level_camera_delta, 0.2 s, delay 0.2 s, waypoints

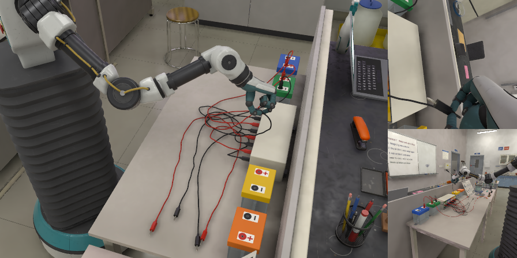R 218 758 891, 17 89 -43, 94 -1 35, 0, tips 17 36 106, 19 53 107, 6 45 63, -10 43 56, -22 41 51. Base. Camera 1019, 0 67 74, 100 0 0

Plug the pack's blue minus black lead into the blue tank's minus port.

R510486508498516493501t501504498i500496497r500500500l501498502 B499500500
